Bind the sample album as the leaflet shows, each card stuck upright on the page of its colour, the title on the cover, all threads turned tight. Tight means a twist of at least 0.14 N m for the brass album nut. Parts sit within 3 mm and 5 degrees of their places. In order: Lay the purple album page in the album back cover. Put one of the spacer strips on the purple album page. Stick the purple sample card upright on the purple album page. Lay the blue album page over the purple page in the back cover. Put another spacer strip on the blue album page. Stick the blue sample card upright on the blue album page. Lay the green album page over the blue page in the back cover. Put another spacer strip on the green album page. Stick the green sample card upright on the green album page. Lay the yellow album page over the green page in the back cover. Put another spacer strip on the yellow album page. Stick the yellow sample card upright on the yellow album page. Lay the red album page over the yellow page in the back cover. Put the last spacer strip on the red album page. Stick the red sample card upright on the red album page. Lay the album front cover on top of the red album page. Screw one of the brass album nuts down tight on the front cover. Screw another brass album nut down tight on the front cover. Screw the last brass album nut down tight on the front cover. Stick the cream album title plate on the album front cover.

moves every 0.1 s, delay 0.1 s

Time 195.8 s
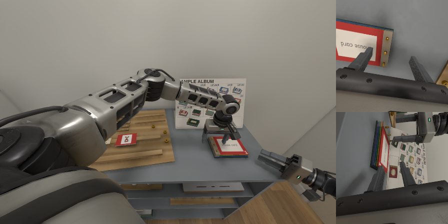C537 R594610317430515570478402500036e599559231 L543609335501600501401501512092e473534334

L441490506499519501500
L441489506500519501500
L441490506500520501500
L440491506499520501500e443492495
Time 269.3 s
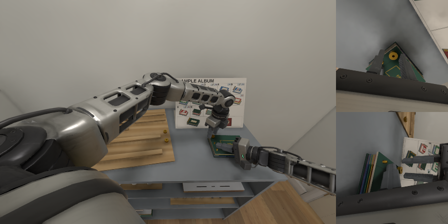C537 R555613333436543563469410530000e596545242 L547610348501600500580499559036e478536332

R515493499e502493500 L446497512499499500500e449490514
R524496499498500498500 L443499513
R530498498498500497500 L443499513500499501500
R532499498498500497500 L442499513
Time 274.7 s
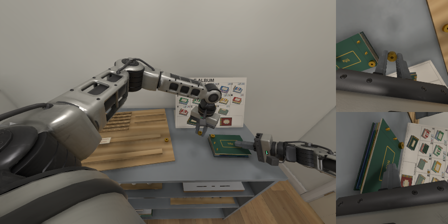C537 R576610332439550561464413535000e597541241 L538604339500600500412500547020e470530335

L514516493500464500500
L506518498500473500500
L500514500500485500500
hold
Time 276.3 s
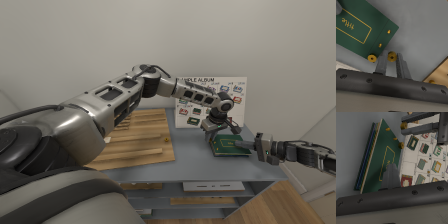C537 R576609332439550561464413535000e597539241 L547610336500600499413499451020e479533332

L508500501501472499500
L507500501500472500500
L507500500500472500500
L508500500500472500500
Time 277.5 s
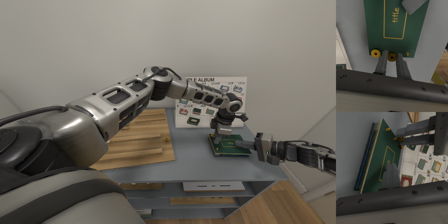C537 R576609332439550561464413535000e597539241 L554611337500600500481500402020e486534329

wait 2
L500500500
L500501500
L500503500
L500503500
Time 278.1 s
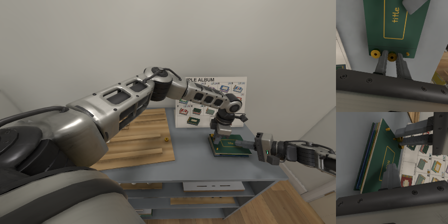C537 R576609332439550561464413535000e597539241 L554612337500600500481500402020e486534329

L500503500
L500503500
L500503500
L500503500
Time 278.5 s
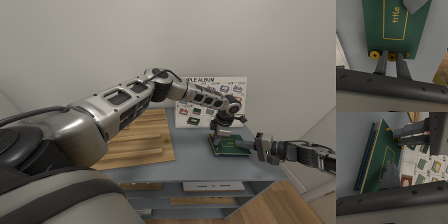C537 R576609332439550561464413535000e597539241 L554613337500600500481500402020e486535329

hold
hold
R500500500 L500502500500511500507
L500502500500525500500
L500502500500540500500
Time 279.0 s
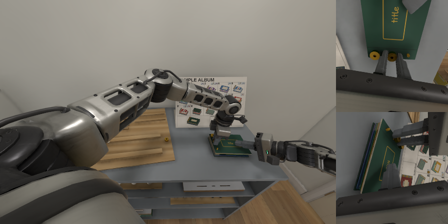C537 R576609332439550561464413535000e597539241 L554613337500600500465500406020e486535329

L500502500500551500500e501502500
L500502500500556500500
L500502500500557500500
L500502499500557500500e500502500
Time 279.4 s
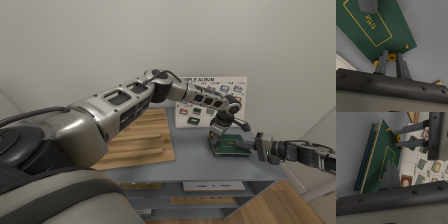C537 R576608332439550561464413535000e597539241 L554613337500600500415500448020e486536329

L500502499500558500500
L500502499500558500500
L500502499500558500500e501501500
L500502499500558500500
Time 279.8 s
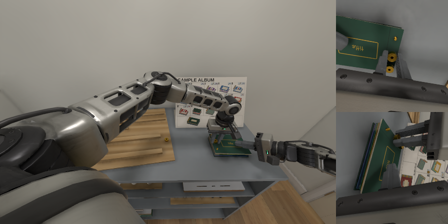C537 R576609332439550561464413535000e597539241 L554614337500600500404500528020e485537329

L500502499500557501500
L500502499499557501500
L500502499499558501500e500501499
L500502500499558500500
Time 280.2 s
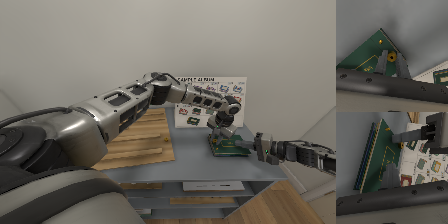C537 R576609332439550561464413535000e597539241 L554614337500600500456500590020e486538329

L500502500500557500500
L500502500500557500500
L500502500500557500500e501499500
L500502500499557500500
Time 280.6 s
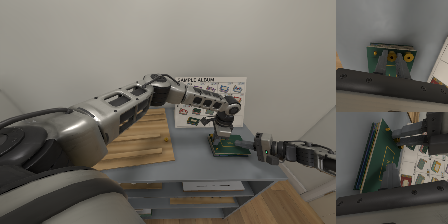C537 R576609332439550561464413535000e597540241 L554614337500600500537500593020e485539329

L500502500500558500500
L500502500500558500500
L500502500500557500500e500501500
L500502500500557500500
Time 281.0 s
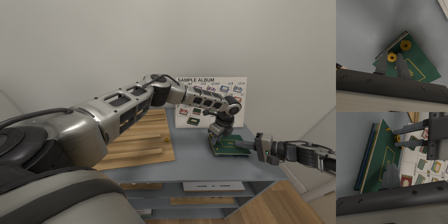C537 R576609332439550561464413535000e597539241 L554614337500600500593500536020e485539329

L500502500500558500500
L500502500499558500500e500502500
L500502500500557500500
L500502500500557500500
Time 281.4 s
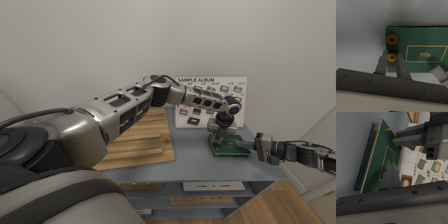C537 R576609332439550561464413535000e597539241 L554614337500600500584500446020e485539329

L500502500500555500500e500500500
L500502500500546500500
L500502500500532500510
L500502500500507500506
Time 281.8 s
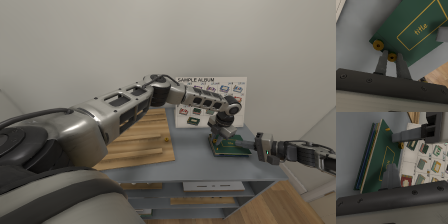C537 R576609332439550561464413535000e597539241 L554614337500600500534500406020e485539329

L500502500500483500500
L500502500500462500500e501499500
L500502500500449500500
L500502500500443500500
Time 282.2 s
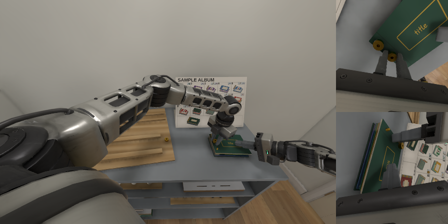C537 R576608332439550561464413535000e598539241 L554613337500600500564500423024e485539329

L500500500500442500500e501497499
L500499500500443500500
L500500500500443500500
L500502500500443500500
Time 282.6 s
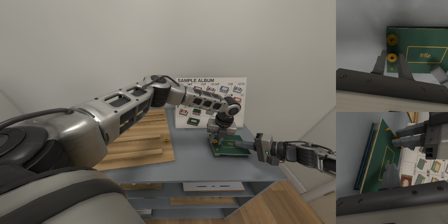C537 R576610332439550561464413535000e597540241 L554615337500600500600500496026e485540329

L500500500500443500500e501498501
L500499500500443500500
L500499500500443500500
L500499500500443500500e501498500
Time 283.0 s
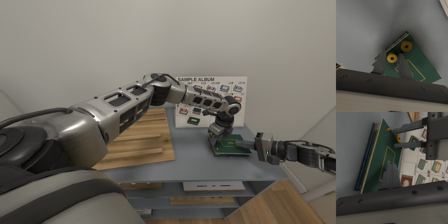C537 R576608332439550561464413535000e597538241 L554613337500600500570500571026e485538329

L500500499500443501500
L500500500500443501500
L500501500500443500500e500498500
L500500501501443500500
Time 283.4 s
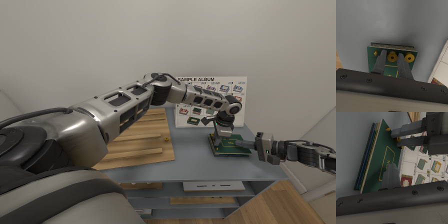C537 R576608332439550561464413535000e597539241 L554614337500600500494500600026e485538329

L500499500501443500500
L500500500500443500500e499498500
L499500500500443500500
L500499500500442500500
